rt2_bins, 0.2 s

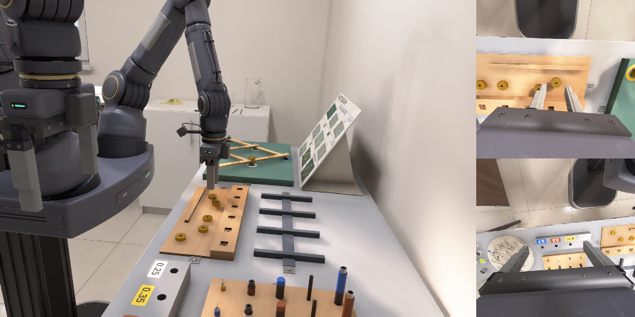R 268 -421 255, 0 0 -100, 0 100 0, 110. L 358 89 58, 0 0 -100, 3 100 0, 37. Base. Camera 543 -799 430, -12 94 -31, 99 14 4

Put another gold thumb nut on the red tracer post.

0 128 128 128 128 128 128 0 128 128 123 128 127 137 170 128 128 128
